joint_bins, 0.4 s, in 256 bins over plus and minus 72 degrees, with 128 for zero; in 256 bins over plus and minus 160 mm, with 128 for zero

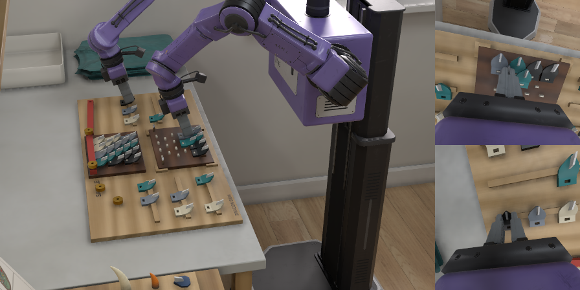R joints 122 24 19 76 -9 -83 36, 532 -305 36, -29 0 -96, 0 100 0, 18. L joints 131 -13 37 90 6 -67 62, 397 -38 46, -29 0 -96, 1 100 0, 3. Torso joints 681. Base. Camera 707 1709 1044, -19 -84 -51, -98 22 0

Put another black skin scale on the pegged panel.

128 128 128 128 128 128 128 0 128 128 128 128 128 128 128 45 128 128 128 128
